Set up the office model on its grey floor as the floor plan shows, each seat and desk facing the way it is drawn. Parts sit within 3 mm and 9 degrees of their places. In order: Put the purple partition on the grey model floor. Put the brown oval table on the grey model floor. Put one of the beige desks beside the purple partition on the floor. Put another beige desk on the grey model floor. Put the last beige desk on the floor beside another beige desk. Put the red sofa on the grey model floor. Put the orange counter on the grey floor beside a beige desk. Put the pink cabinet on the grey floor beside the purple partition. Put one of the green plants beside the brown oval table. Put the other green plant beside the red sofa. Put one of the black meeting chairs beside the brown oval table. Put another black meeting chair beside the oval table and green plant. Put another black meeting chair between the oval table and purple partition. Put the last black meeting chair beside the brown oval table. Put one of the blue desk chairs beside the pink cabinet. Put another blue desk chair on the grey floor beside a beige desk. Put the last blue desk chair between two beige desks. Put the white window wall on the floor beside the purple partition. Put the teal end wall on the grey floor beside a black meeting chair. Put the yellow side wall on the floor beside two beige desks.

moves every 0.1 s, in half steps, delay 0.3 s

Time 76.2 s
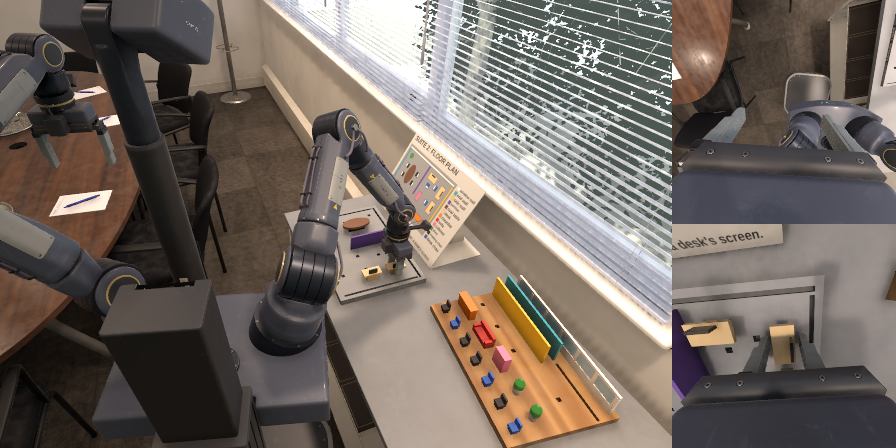C538 R542732488501600500533500405042e499609475 L361615451500600500600500508110e346583379

R525436465500498500500
R549452438500480500500e531466462
R568476416500458502500
R580492404500436502500
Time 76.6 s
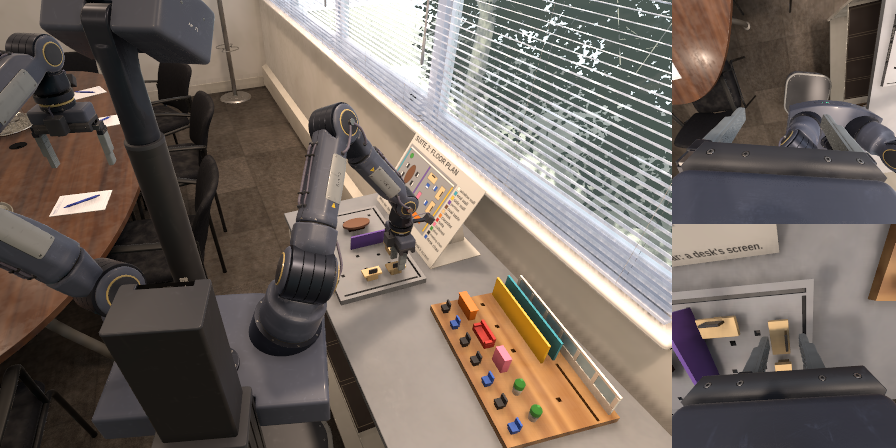C538 R545721484501600500533500406042e498601469 L361615451500600500600500508110e346583379

R577498406500424500500
R580498404500418498500
R577498406500418498500
R578498402498416500500
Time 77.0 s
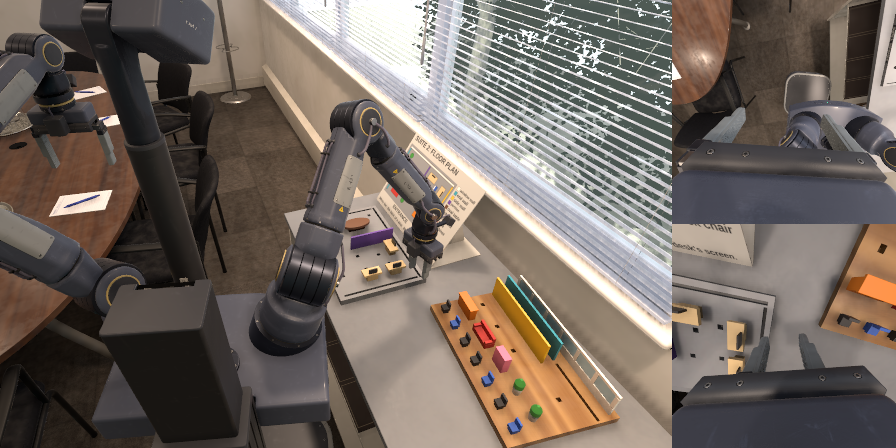C538 R561718465500600500570501428042e515597457 L361615451500600500600500508110e346583379

R577498406498416500500e562510446
R578500404500418500500e560516448
R575502405500424500500
R568506414500448498500
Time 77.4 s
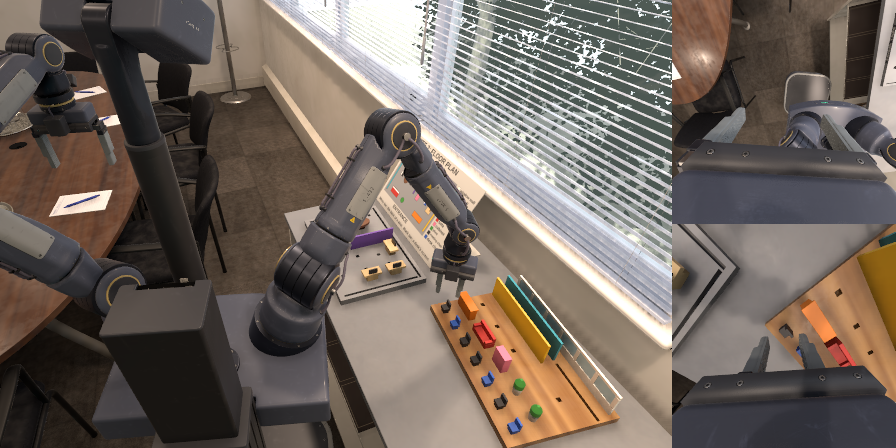C538 R578718445500600500598500482042e531597444 L361615451500600500600500508110e346583379

R554512429500474498500
R532520460500490500500
R512522484
R503514496
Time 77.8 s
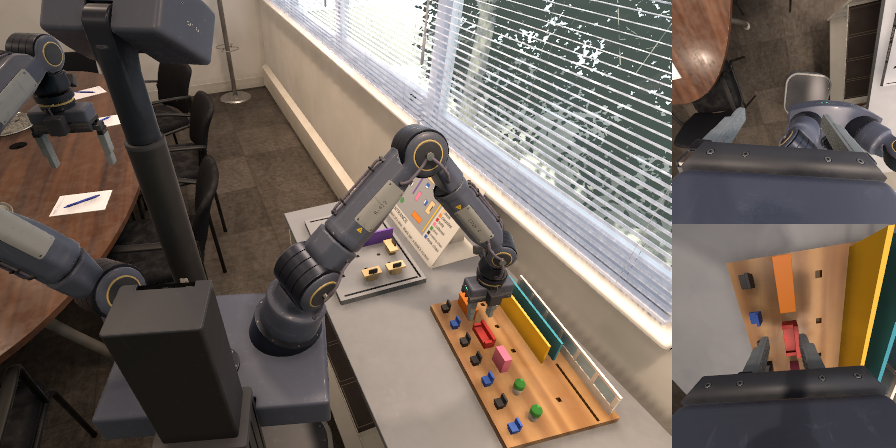C538 R593720427500600500598500522042e542602434 L361615450500600500600500508110e346583379

R498504498
hold
hold
hold
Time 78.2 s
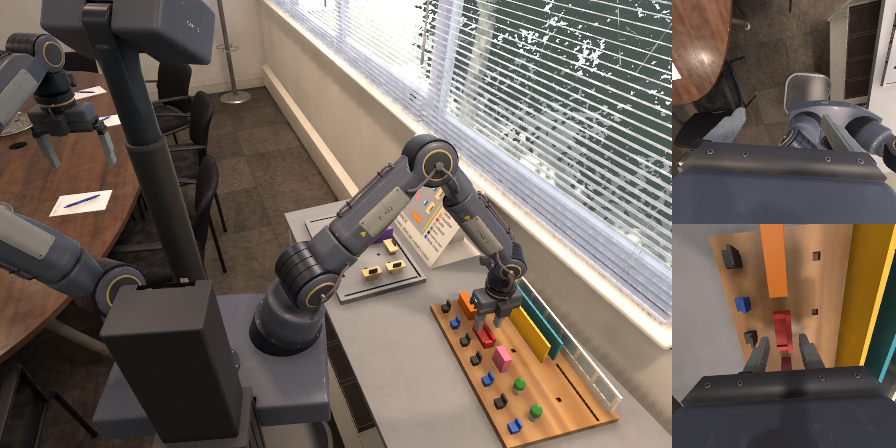C538 R595723424500600500597500523042e545605434 L361615451500600500600500508110e346583379

hold
R498498500
hold
R498498500
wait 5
R498512500
R498526500
R498538500
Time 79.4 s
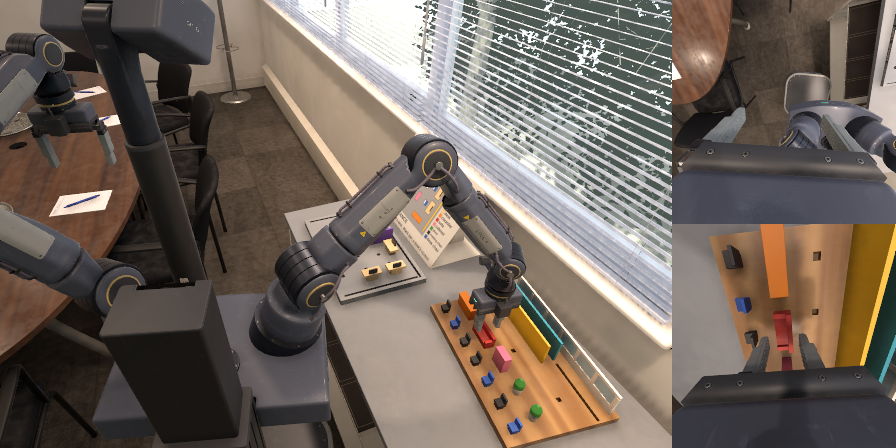C538 R594723425500600500597500523042e544605434 L361615451500600500600500508110e346583379

R498540500
R498532500
R500520498
R500510498
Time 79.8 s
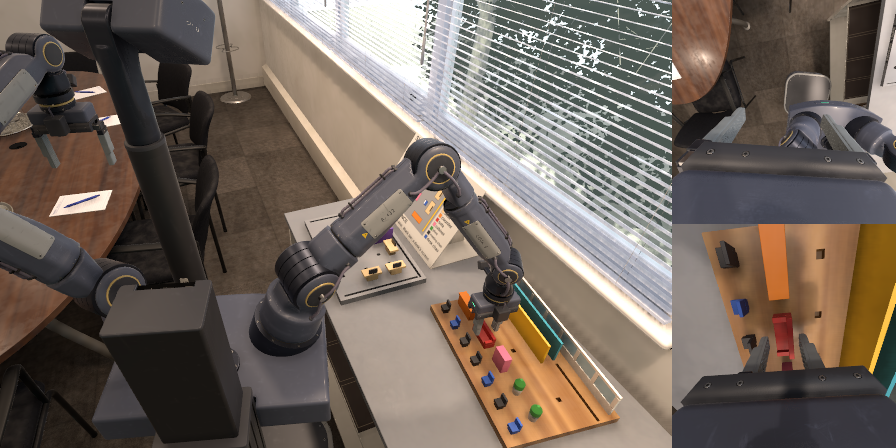C538 R594729425500600500597500523042e548610435 L361615451500600500600500508110e346583379

hold
R498498500
hold
R498498500500500500460
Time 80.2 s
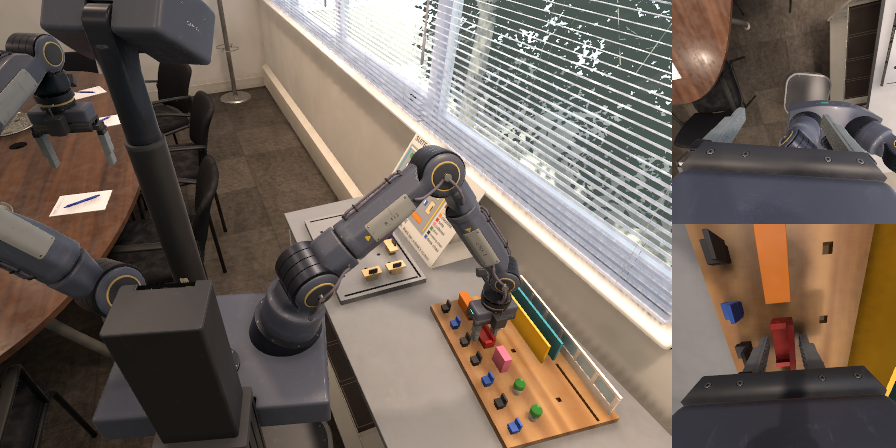C538 R594734425500600500597500523042e549612435 L361615451500600500600500508110e346583379

R498498500500500500460
R498498500500500500460
hold
R500498498500500498460
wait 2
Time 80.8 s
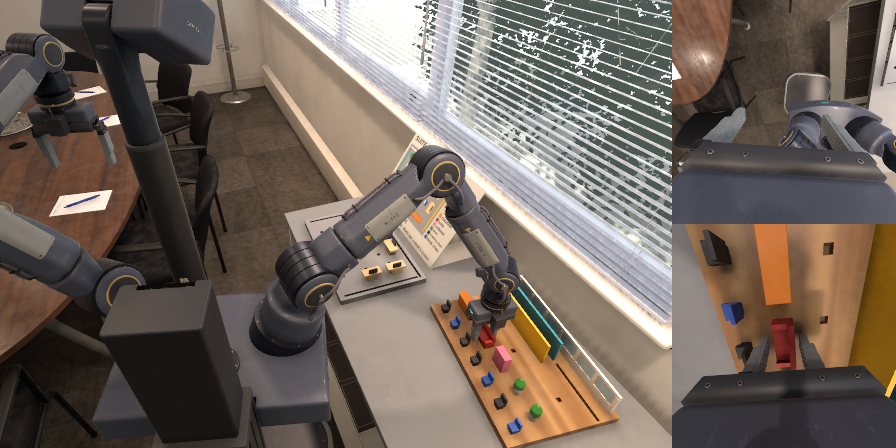C538 R594734425500600500597500523033e549612435 L361615451500600500600500508110e346583379

hold
R498494500
R498480500
R498462502
R489438509
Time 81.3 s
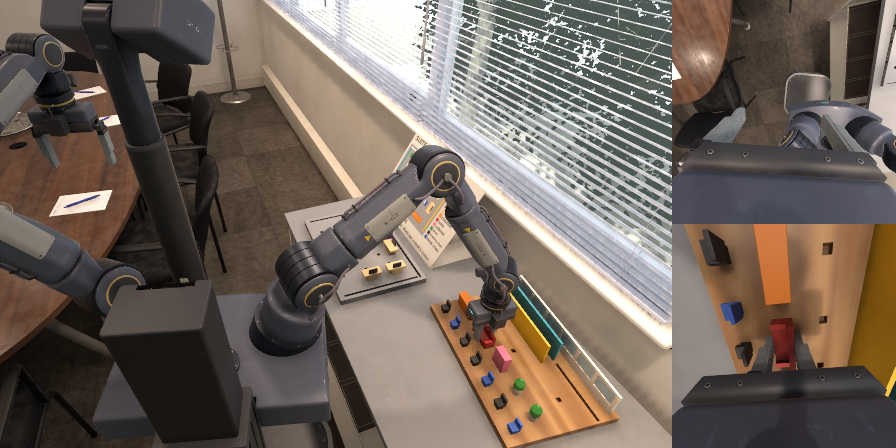C538 R594734425500600500597500523027e549612435 L361615451500600500600500508110e346583379

R475420521e451444505
R449430548
R426448573
R416470583500498502500
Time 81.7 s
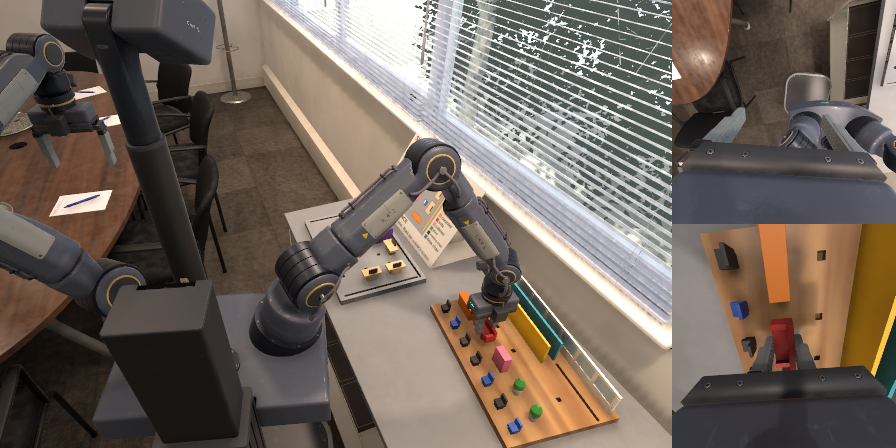C538 R594726426501600500597499523027e545606434 L361615451500600500600500508110e346583379

R411484589
R413496587500498500500
R411498589500498500500
R409498589
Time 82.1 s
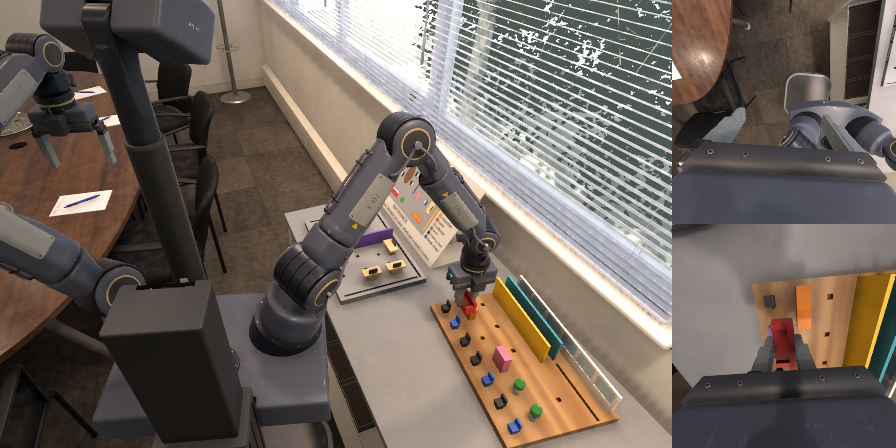C538 R577714442500600500597500524027e528592438 L361615451500600500600500509110e346583379

R411500587500496502500e448492537
R411500589e446496541
R411498589502496500500e444498541
R413498587e444502539
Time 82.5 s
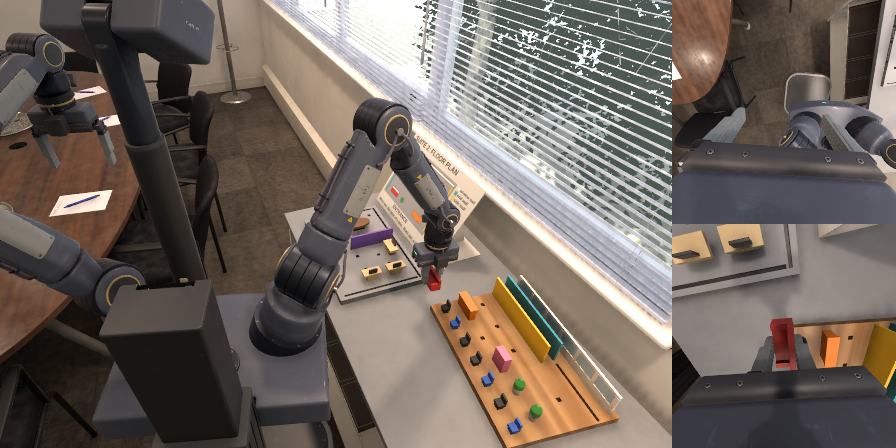C538 R558714462500600500597500525027e518589445 L361615451500600500600500508110e346583379

R411500587
R411500589500498500500
R411498589500496500500
R411498589
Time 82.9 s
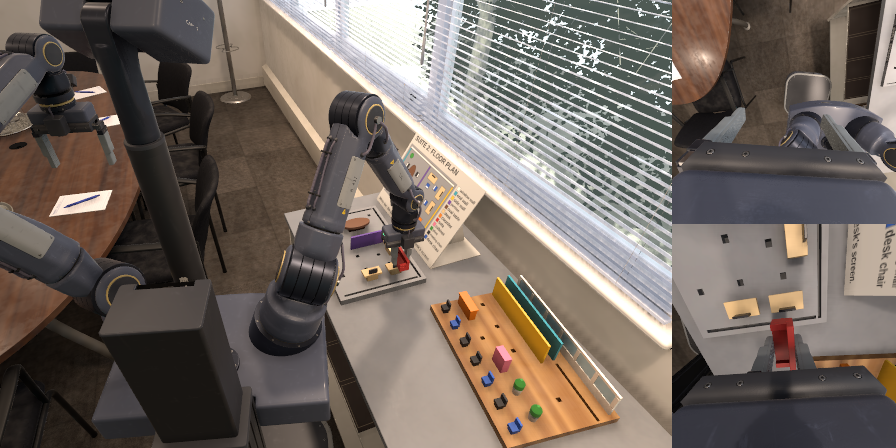C538 R541714479500600500596500527027e508589452 L361615451500600500600500508110e346583379

R411498589502498502500
R413498587502496500500
R413498587
R411500587500498500500e437536536
